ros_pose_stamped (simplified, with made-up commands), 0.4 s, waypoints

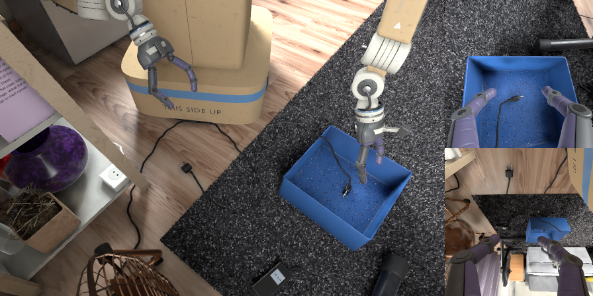R 404 29 296, 36 53 -77, -83 56 0, 64, tips 0 -41 146, 0 40 146. L 469 544 155, 43 31 -85, 78 -60 18, 80, tips 0 49 146, 0 -48 146. Camera 902 217 792, -57 -10 -82, -15 99 -1
right_pose: {position: {x: 0.4042, y: 0.0295, z: 0.2965}, orientation: {x: -0.439, y: 0.831, z: 0.161, w: 0.301}}
right_gripper: {position: 0.0645}
right_thumb: {thumb_x: 0.0000, thumb_y: -0.0409, thumb_z: 0.1461}
right_index: {index_x: 0.0000, index_y: 0.0401, index_z: 0.1464}
left_pose: {position: {x: 0.4693, y: 0.5438, z: 0.1553}, orientation: {x: -0.850, y: -0.448, z: -0.273, w: 0.039}}
left_gripper: {position: 0.0796}
left_thumb: {thumb_x: 0.0000, thumb_y: 0.0486, thumb_z: 0.1457}
left_index: {index_x: 0.0000, index_y: -0.0476, index_z: 0.1465}

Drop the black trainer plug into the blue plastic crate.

right_pose: {position: {x: 0.4042, y: 0.0294, z: 0.2965}, orientation: {x: -0.439, y: 0.831, z: 0.161, w: 0.301}}
right_thumb: {thumb_x: 0.0000, thumb_y: -0.0407, thumb_z: 0.1459}
right_index: {index_x: 0.0000, index_y: 0.0405, index_z: 0.1465}
left_pose: {position: {x: 0.4657, y: 0.5415, z: 0.2047}, orientation: {x: -0.851, y: -0.448, z: -0.272, w: 0.038}}
left_gripper: {position: 0.0801}
left_thumb: {thumb_x: 0.0000, thumb_y: 0.0488, thumb_z: 0.1456}
left_index: {index_x: 0.0000, index_y: -0.0480, index_z: 0.1464}
